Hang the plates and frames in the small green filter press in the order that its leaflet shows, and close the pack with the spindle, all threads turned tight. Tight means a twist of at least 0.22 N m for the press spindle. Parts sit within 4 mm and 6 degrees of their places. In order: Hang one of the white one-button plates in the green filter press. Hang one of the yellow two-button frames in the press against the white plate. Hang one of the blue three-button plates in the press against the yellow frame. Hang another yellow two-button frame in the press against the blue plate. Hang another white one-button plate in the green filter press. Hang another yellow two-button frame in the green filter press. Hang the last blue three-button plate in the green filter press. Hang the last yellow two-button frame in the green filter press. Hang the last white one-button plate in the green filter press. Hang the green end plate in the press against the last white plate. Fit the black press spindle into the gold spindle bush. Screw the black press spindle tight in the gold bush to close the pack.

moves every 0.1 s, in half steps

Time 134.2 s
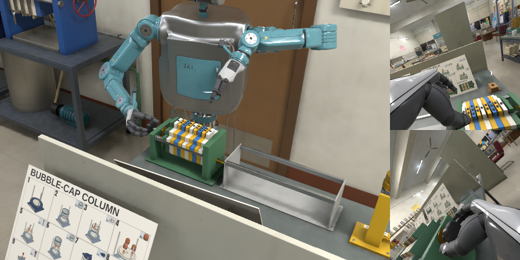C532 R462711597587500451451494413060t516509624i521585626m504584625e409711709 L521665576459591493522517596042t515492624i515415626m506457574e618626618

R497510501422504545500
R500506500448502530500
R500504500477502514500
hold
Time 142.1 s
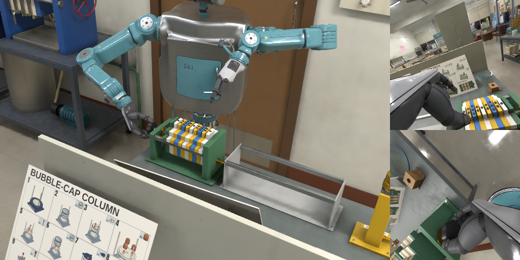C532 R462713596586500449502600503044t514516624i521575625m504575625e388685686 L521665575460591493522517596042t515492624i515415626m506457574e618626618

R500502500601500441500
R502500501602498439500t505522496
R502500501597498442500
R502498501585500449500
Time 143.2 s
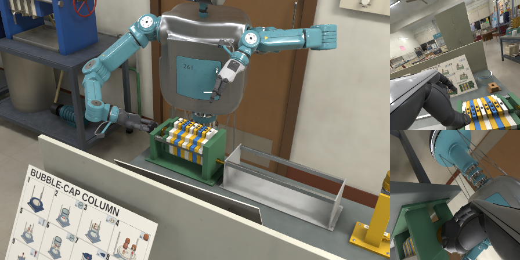C532 R463713596586500450545543578044t517517625i521576626m504576625e398690670 L521665575459591493522517596042t515492624i515415626m506457574e618626618

R500500500497500501500t500499500i500501500m500501500
Rt500498500i500501500m500501500
Rt500498500i500502500m500502500
R500500500495500502500t500498500i500502500m500503500
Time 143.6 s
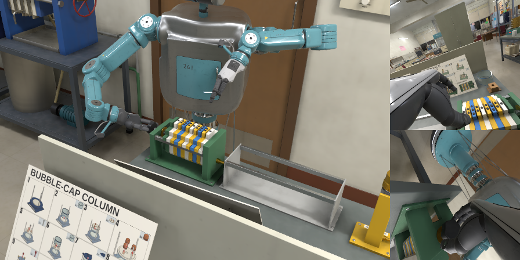C532 R463713596586500450545545577048t518515625i521578626m504578626e398690671 L521665575459591493522517596042t515492624i515415626m506457574e618626618

R501500498474500515500t499493500i500507500m500507500
R499500497450500531500t498495500i500506500m500506500
R498500499426500546500i500504500
R498500499408500556500
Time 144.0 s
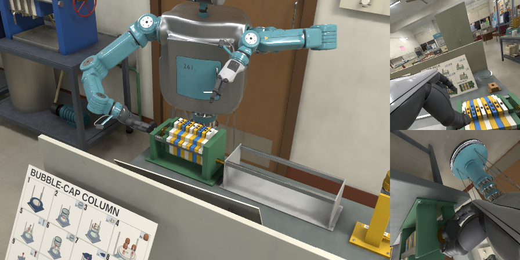C532 R463713596587500450533576556060t516510625i521584626m504584626e394688675 L521666575459591493522517596042t515492624i515415626m506457574e618626618

R498498499400500560500
R498500499399500559500t499500500
R498498499404500557500
R500496500410500553500
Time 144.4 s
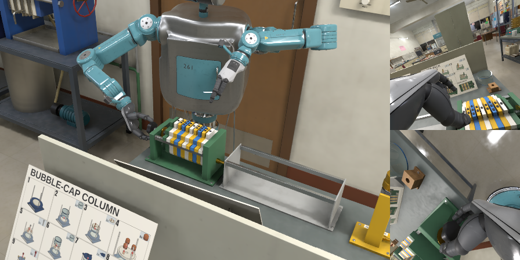C532 R462713596587501450492599488060t515509625i521584626m504585626e388685687 L521665575459591493522517596042t515492624i515415626m506457574e618626618

R504496502413500550500e516544555
R502498501411500551500e537574566
R497500501405502555500
R497500501399504557500
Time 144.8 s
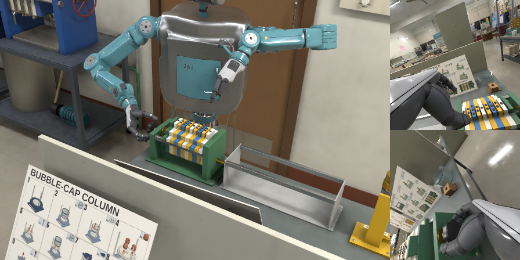C532 R463712596587500451464568436060t515509625i521584626m504585626e394697699 L521665575459591493522517596042t515492624i515415626m506457574e618626618

R498502499399504559500
R497506501399504559500
R499508502406502556500
R499510502419502548500
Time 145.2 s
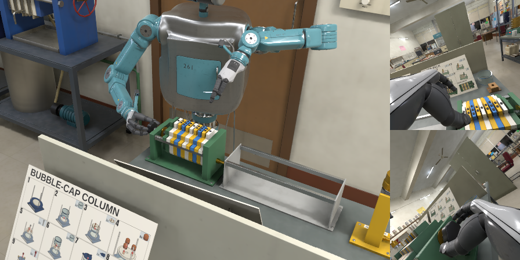C532 R463711596587500451452479415060t515509625i521584626m504585626e414714709 L521665575459591493522517596042t515492624i515415626m506457574e618626618

R500506500442502534500
R500504500471502516500
hold
R500500500
